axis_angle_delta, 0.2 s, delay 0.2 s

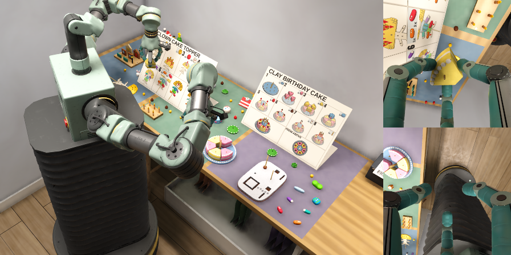R 331 -329 1111, 0 0 -100, -100 -5 0, 53, tips 0 -35 147, 30 17 147, -30 18 146. L 385 295 1005, -2 10 -99, -38 -92 -9, 37, tips 0 25 147, 23 -13 146, -24 -14 146. Base. Camera -126 -1161 2018, 34 65 -68, 91 -42 4

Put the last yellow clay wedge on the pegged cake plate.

right position: 0.0 0.0 0.0; gripper: 5.3; thumb: 0.0 0.0 0.0; index: 0.0 0.0 0.0; middle: 0.0 0.0 0.0
left position: 2.2 -6.7 -7.4; rotation: 0.01 0.15 -0.99 33.8; gripper: 2.2; thumb: 0.0 -1.0 -0.4; index: -1.3 0.8 -0.6; middle: 1.3 0.7 -0.5
base: 0.0 0.0 0.0
